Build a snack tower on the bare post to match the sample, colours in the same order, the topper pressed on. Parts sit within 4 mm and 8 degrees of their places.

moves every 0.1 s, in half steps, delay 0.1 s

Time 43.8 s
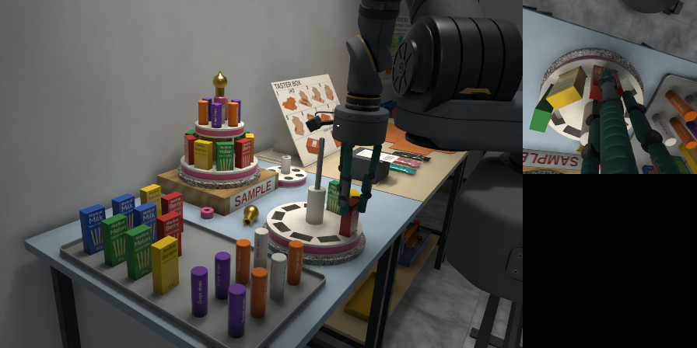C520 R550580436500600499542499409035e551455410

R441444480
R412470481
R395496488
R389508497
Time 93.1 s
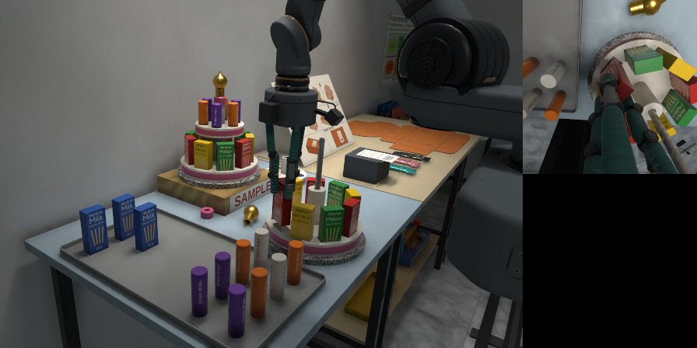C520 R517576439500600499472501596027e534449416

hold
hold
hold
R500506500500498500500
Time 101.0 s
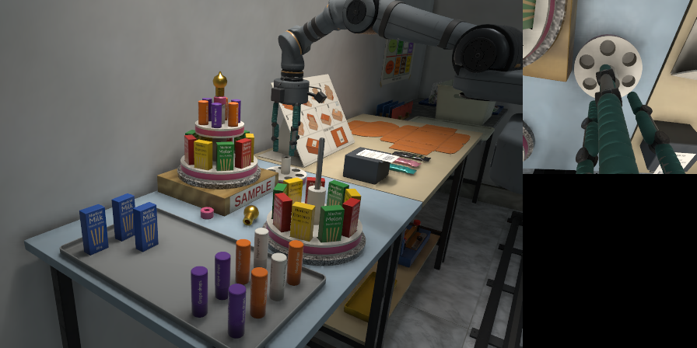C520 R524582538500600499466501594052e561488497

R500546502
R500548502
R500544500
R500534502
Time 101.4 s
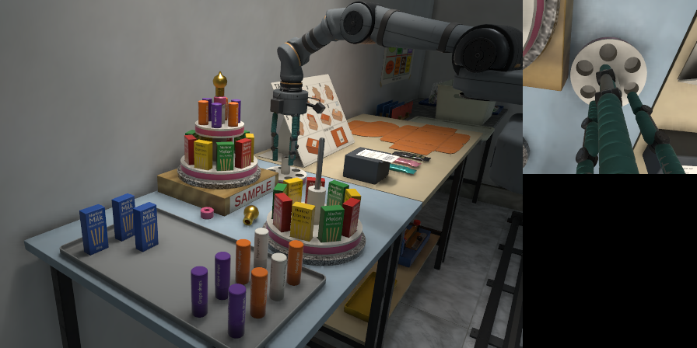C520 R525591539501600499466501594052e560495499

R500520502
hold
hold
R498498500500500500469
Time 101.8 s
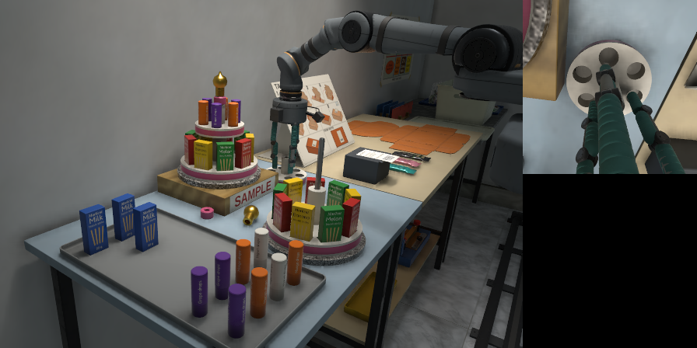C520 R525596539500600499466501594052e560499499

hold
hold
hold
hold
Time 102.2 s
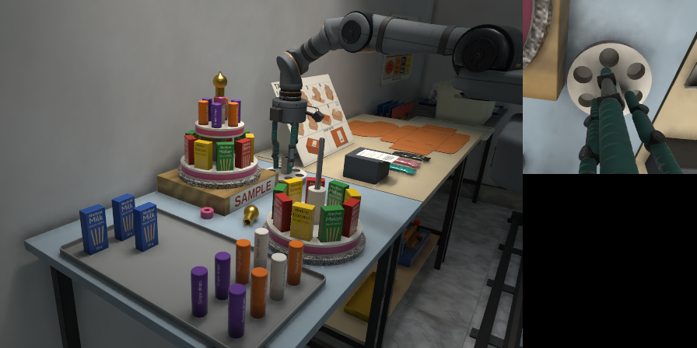C520 R524596539501600499466501594039e560499499

hold
hold
hold
R502500500500500500494
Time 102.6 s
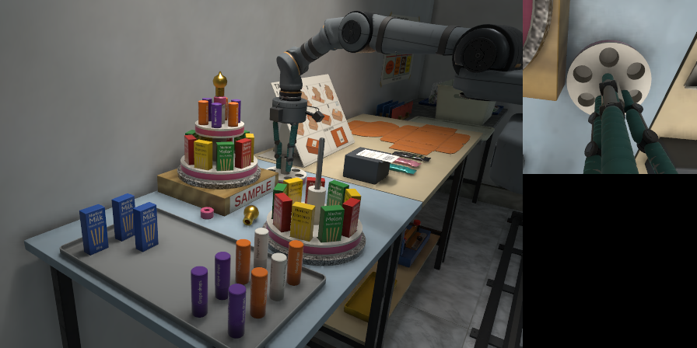C520 R524596539500600499466501594026e560499499

hold
R500500500
hold
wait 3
R500476500
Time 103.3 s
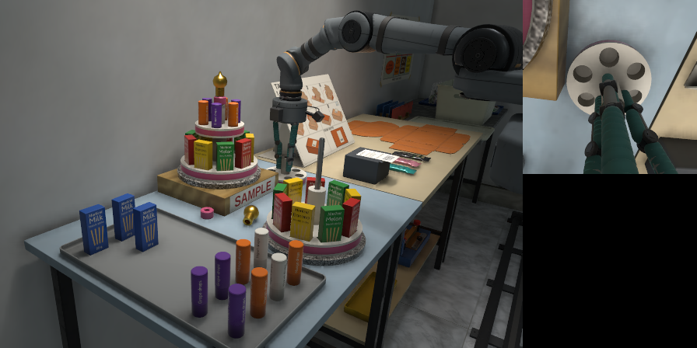C520 R524596539501600499466501594026e560499499

R500450498
R501420494
R502404486
R503400470498502500500
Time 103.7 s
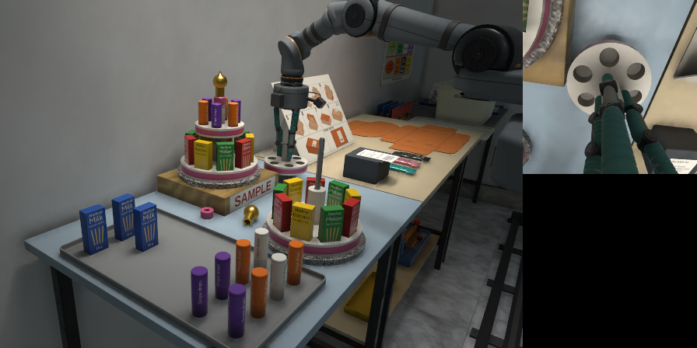C520 R524583538500600500466500594026e561490498

R506406452498504498500
R509416435498504498500
R512426421498506498500
R513440411498508498500
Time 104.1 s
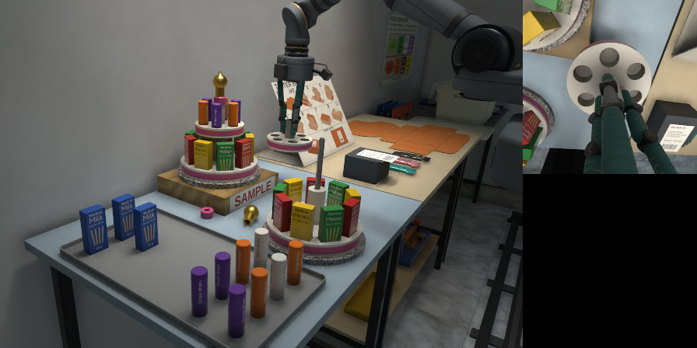C520 R526564527499600500469500595026e564470490

R512448405498508498500
R513454401496508497500
R513456401496508497500
R515456401498508498500
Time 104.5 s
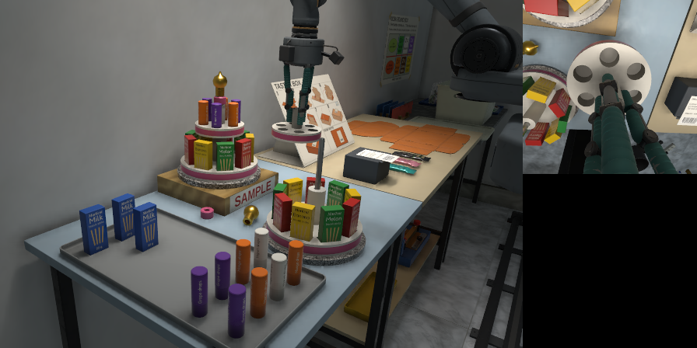C520 R528552507500600500474500597026e568453475

R513454401498508498500
R514454399496506497500
R513456401496506497500
R513456401498508498500
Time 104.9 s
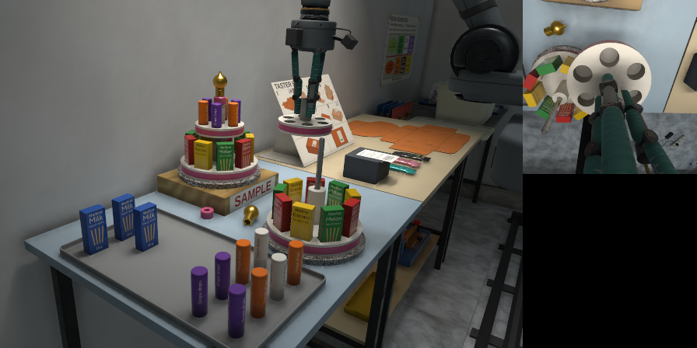C520 R531542485500600500479500598026e574443459

R515456401498508498500
R513454401498508498500
R513458401498508498500e532484434
R512474405498508498500e527488440
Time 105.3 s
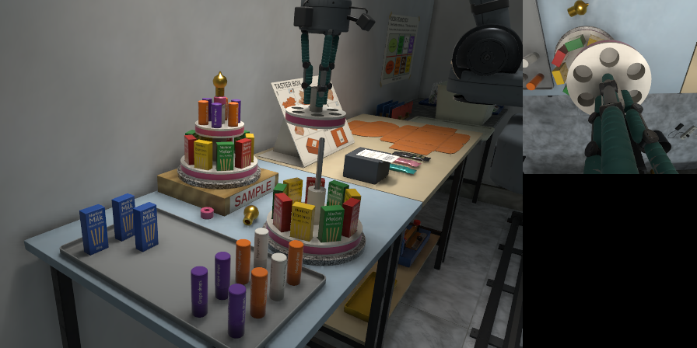C520 R533532464500600500485500599026e582437444

R511496413498506498500e518492452
R508520444496504499500
R504536478
R500526498
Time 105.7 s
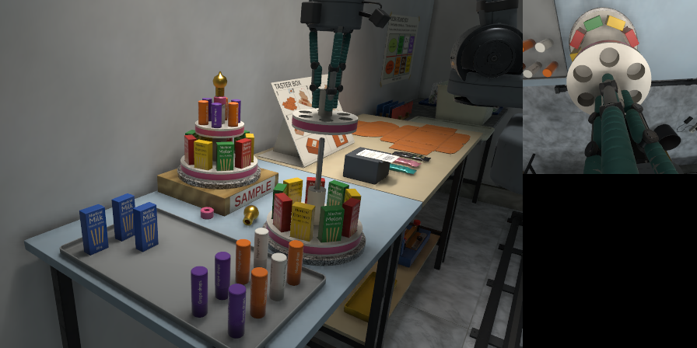C520 R535533449500600499489501599026e587435434

hold
hold
hold
R500502500
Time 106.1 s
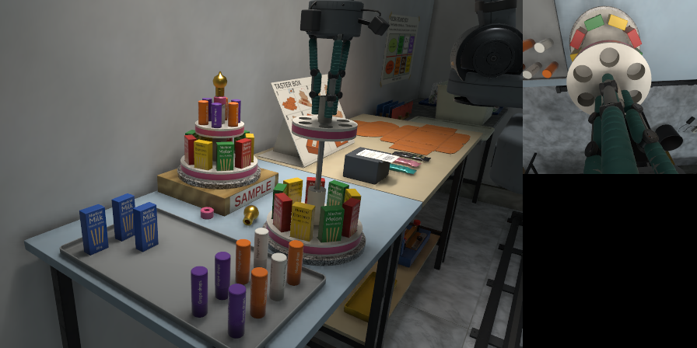C520 R535535449500600498489502599026e585435434

R500506502502500498500
R500508502
R498510502
R497510504502500500500
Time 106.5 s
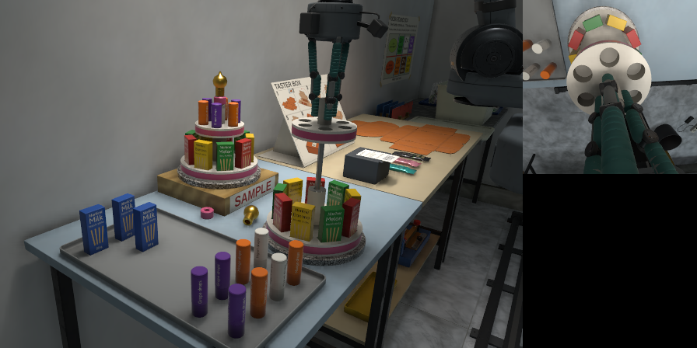C520 R535537449501600499489501599026e585435434

R499510504
R500512500
R500512500
R500508500
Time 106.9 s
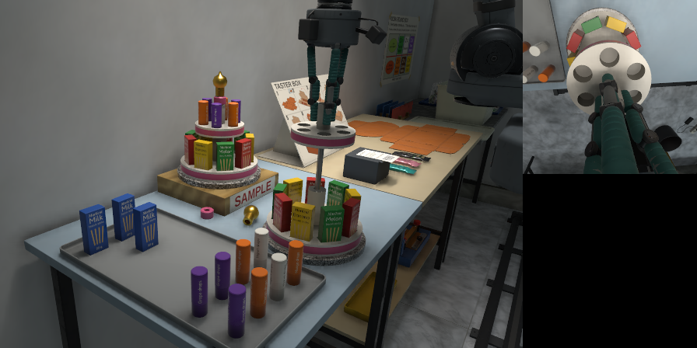C520 R535539450501600500489500599026e583436434

R500504500
hold
hold
R500520500
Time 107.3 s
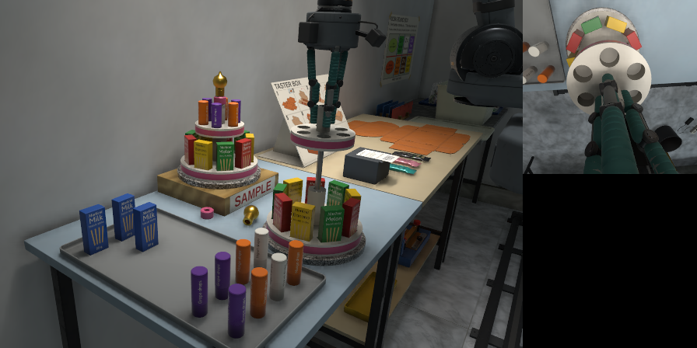C520 R535540450501600500489500599026e583436434

R500542500
R498558500
R500564500
R502566500
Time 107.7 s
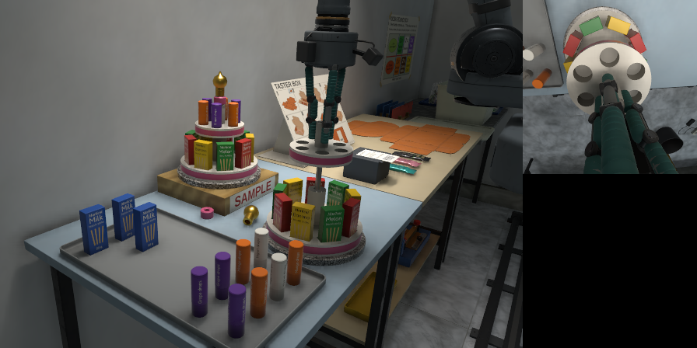C520 R535550450502600500489500599026e578437436

R502566500
R500552500
R500536500
R500524500
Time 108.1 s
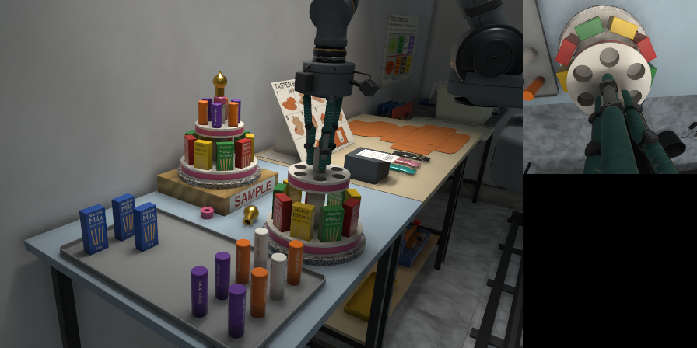C520 R535563450501600500489500599026e568441438

R500516500500500500516
hold
hold
hold
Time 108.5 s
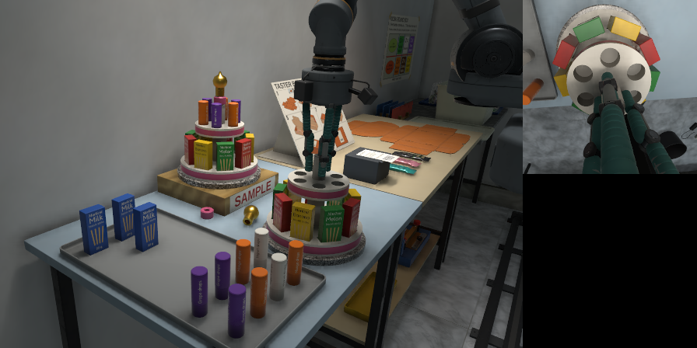C520 R535566450501600500489500599034e565443439

hold
hold
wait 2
R500482500
R500460500
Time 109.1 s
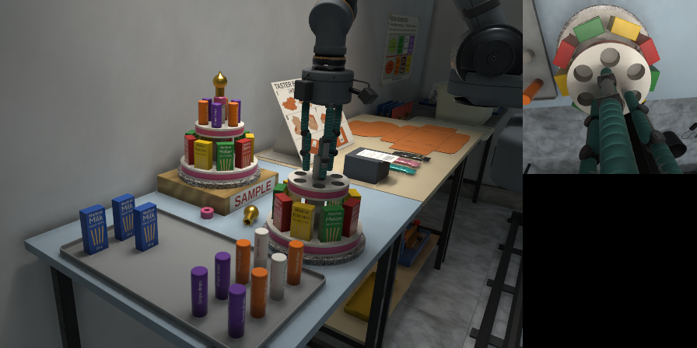C520 R535566450501600500489500599042e565443439

R503436496500498500500
R505420493
R514416480500494500500
R522426465500488500500
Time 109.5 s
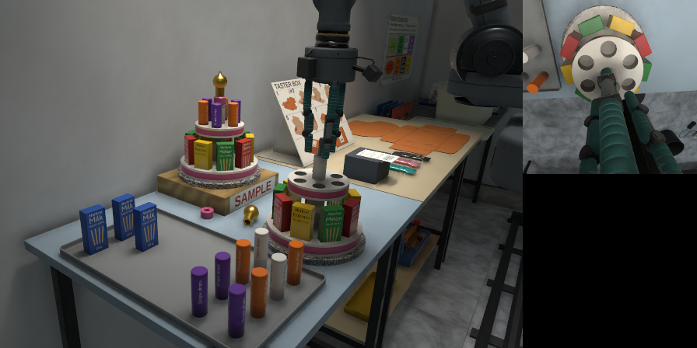C520 R536553449501600500488500599042e575438436

R533462449500482498500
R538500444498480498500
R525524460498486500500
R511532484498494500500
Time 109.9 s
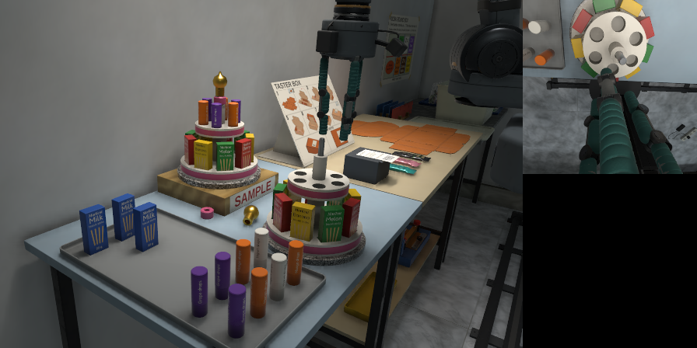C520 R542544439500600500477500597042e588435430

R505522497
hold
hold
hold
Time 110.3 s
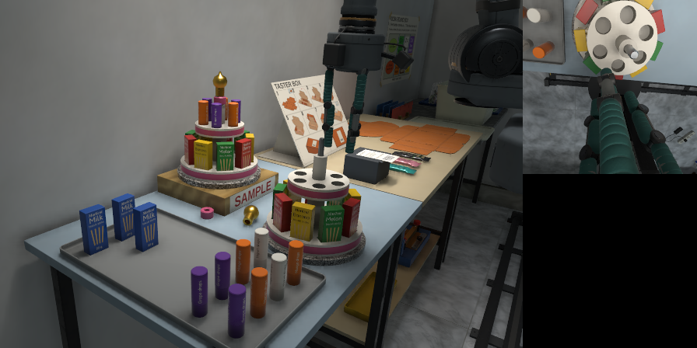C520 R544548437500600500474501597042e586435429

B500501500
B500509500
B501523500
R497500495 B501538501
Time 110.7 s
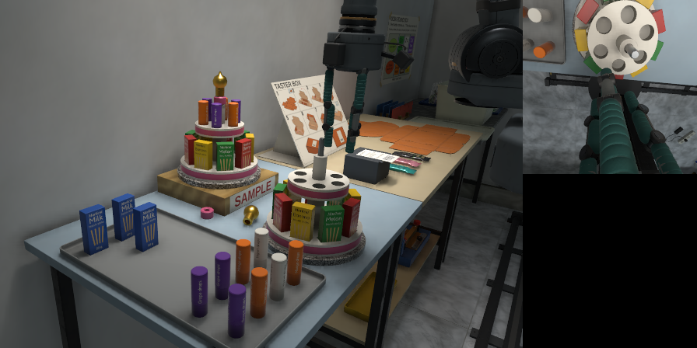C520 R543548437500600499474501597042e586435428

R493502493502498498500 B500548501
B500554501
B501554501
B501548501
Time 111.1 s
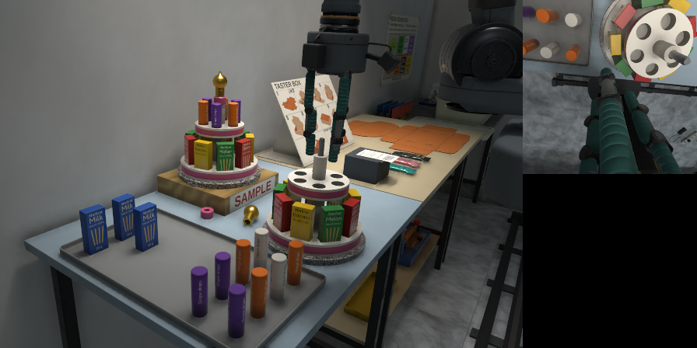C520 R531548420500600500473500596042e574435412

B500538500
B500523500
hold
hold
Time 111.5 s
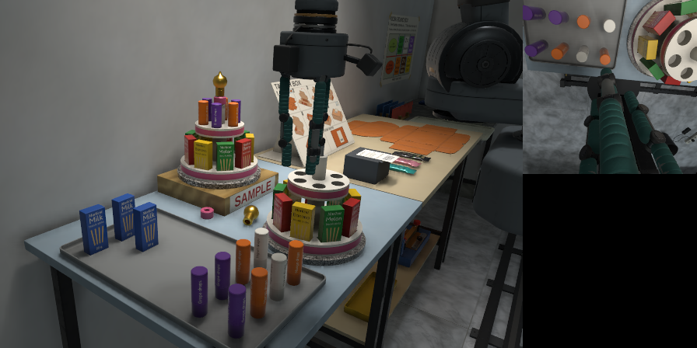C520 R521548405501600500473500596042e564435398

hold
hold
hold
hold
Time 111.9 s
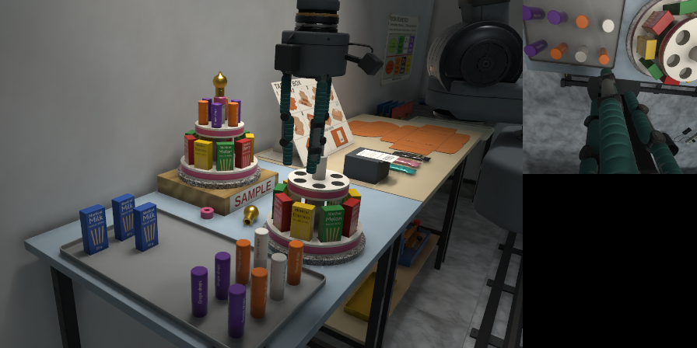C520 R522548406500600500473500596042e564435398

hold
hold
hold
R500522498
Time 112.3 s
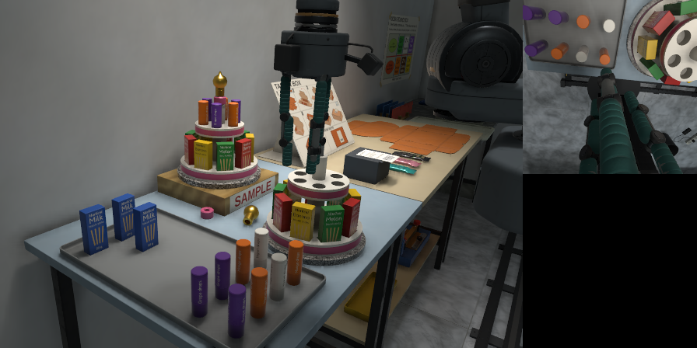C520 R522548406500600500473500596042e564435398

R500546498
R498572498500502500500
R496590497
R498596498
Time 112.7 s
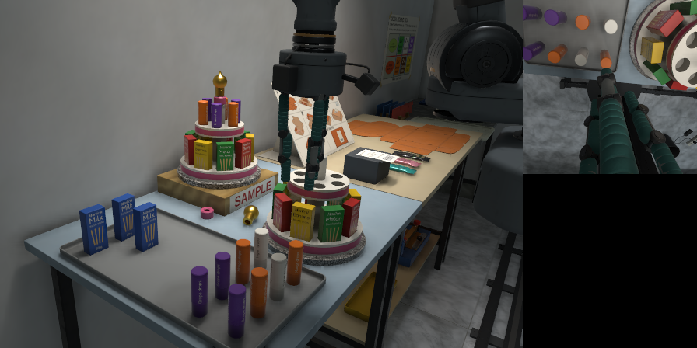C520 R521558406501600500473500596042e556437399

R498592498
R500572500
R500548500
R500522500
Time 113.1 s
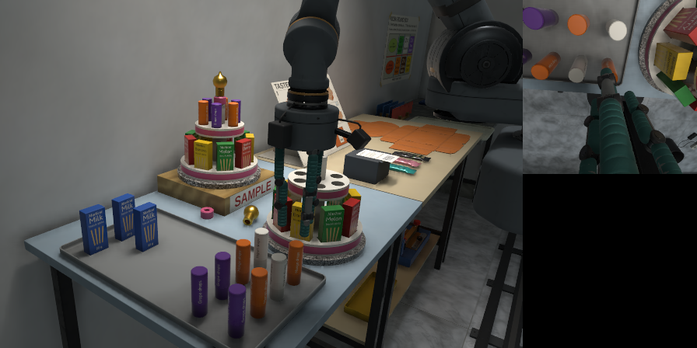C520 R521577405501600500473501596042e536446402

R502506500
hold
hold
R498516502
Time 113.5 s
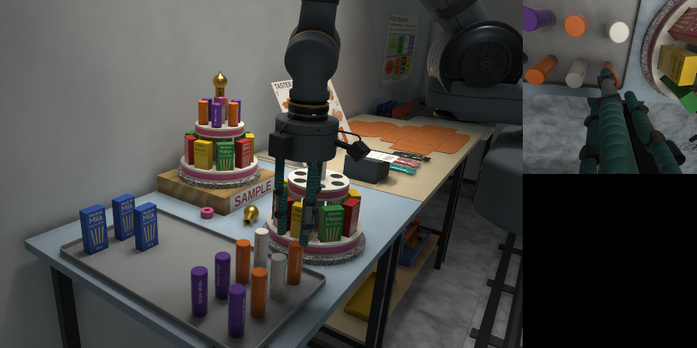C520 R521580405501600500474500596042e533449402

R497534506
R497542504
R500540502
R500526500
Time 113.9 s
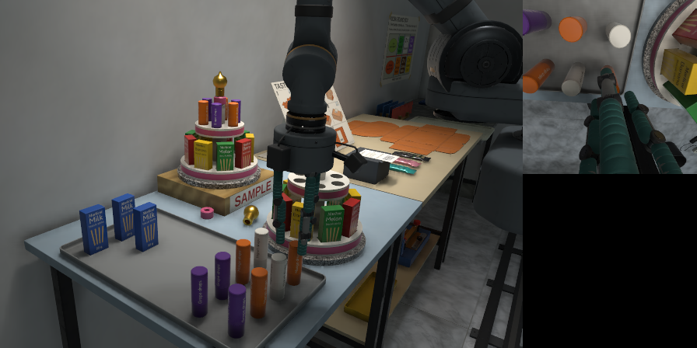C520 R521586406501600500474500596042e527454404

R500510500
hold
R500500500500502500479
hold
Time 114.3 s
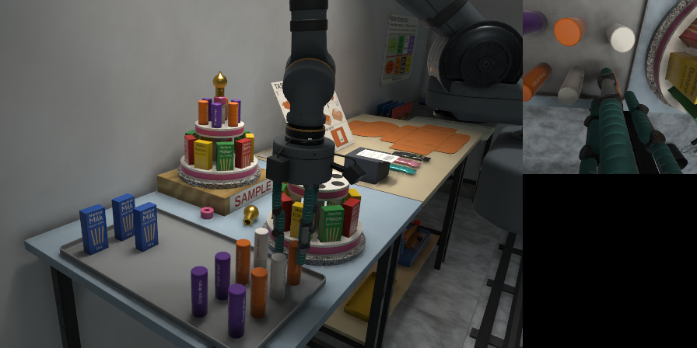C520 R521590406500600500474500596042e524457405

hold
hold
hold
hold
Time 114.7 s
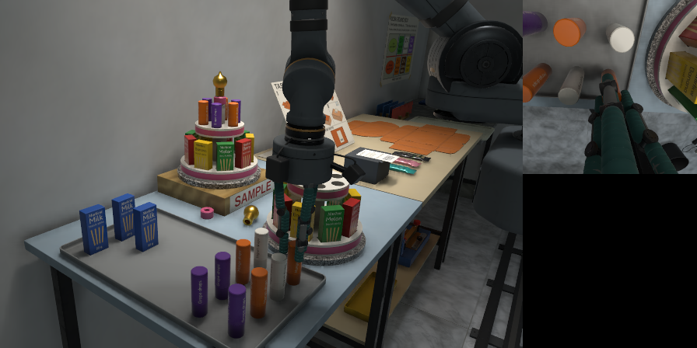C520 R521590406501600500474500597025e524457405

hold
hold
R502476500
R500450500
R500426498
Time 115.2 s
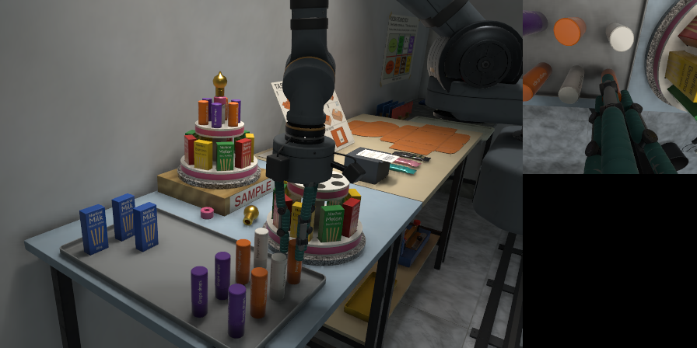C520 R521588406501600500474500597025e526455404

R500408500
R500400512498498500500
R497402530
R495414552500498500500
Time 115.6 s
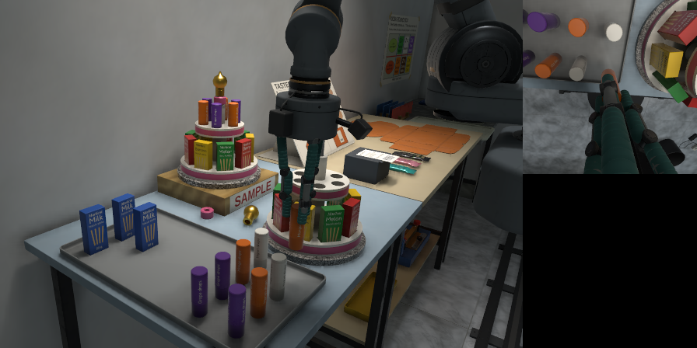C520 R521569407500600500474500597025e545441402

R494430572500496500500
R491452588500494498500
R491468600500492498500
R492480604500492500500
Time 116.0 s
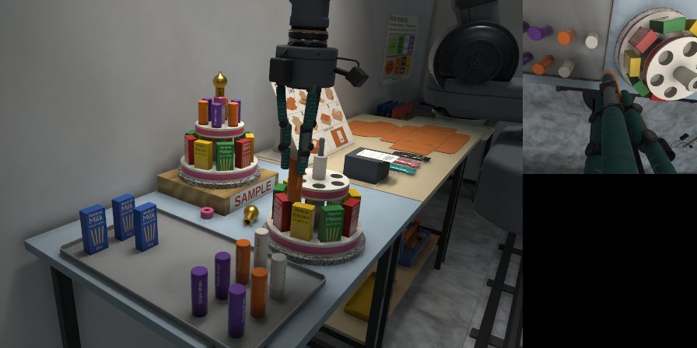C520 R520553421500600499471501596025e558437408

R496482605502492502500
R505480602502492500500
R515478600502492500500
R538474588502492500500
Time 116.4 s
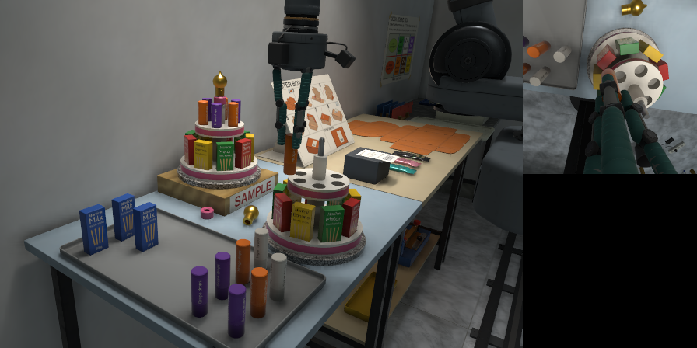C520 R519549443500600499465501594025e560438421

R561474569502492500500
R573496547502494500500
R568526528500494500500e526496515
R540542515
